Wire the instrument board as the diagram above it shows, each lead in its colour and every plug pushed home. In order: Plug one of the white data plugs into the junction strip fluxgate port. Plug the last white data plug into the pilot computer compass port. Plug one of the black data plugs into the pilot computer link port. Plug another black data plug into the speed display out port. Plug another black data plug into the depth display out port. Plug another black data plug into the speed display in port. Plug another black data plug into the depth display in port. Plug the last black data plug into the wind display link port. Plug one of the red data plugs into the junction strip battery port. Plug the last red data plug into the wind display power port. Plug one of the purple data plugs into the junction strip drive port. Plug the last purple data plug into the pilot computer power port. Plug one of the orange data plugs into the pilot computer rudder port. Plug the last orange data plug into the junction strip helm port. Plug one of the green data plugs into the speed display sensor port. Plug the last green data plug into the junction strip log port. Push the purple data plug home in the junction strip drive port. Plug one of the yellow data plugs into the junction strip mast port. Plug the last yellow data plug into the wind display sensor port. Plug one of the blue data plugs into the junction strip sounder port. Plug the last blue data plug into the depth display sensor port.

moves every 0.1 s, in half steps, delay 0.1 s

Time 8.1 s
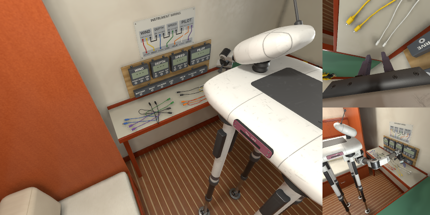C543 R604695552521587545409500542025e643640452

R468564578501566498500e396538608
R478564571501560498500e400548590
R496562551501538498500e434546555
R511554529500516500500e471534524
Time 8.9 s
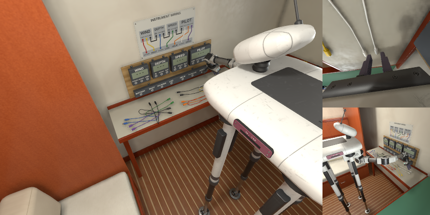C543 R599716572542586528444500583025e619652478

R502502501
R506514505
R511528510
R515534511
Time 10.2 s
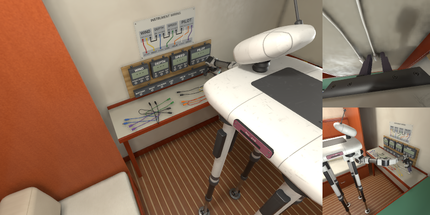C543 R602724575542587528444500583025e618658479

hold
hold
hold
hold
R504482491
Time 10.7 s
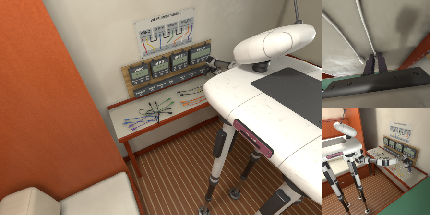C543 R602724575541586528444499583011e618658479

R501456483498496499500e518468484
R485430475501488498500e523452480
R464420468502480496500e523444475
R446420464504474497500e521444474
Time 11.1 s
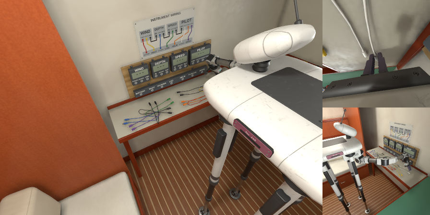C543 R602718573541586529442500582011e621653477

R436420463504470497500e516446475
R431420463504468497500e511448476
R430420465504466497500e508450477
R433418469504464497500e511470481
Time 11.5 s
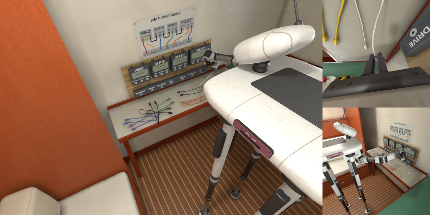C543 R589699564536584541425500566011e625641471

R434414471504464495500e511486485
R438412477506464496500e509486486
R440406483508462497500e509496491
R444402487508460497500
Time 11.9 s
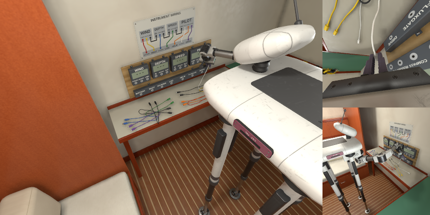C543 R574681558526581552410500544011e627636467

R449400491510460498500
R452396495510460498500e503492495
R457394498512458499500e502504501
R462394500512458499500
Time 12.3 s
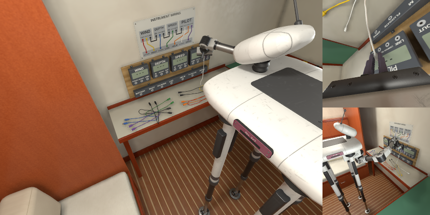C543 R563659556510577563401500516011e628634466

R471392502513456501500
R479388501513456501500e503490493
R488390501512456503500e503490493
R494390499512456503500e499492497
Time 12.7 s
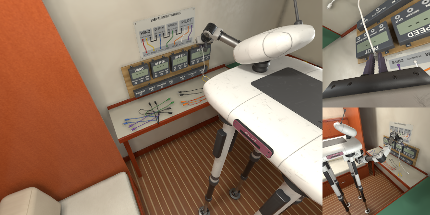C543 R557636555489571569401500484011e628633465

R496398500512460503500e492492503
R497418501507474503500e485484504
R499438502504488502500
R500452500504496502500
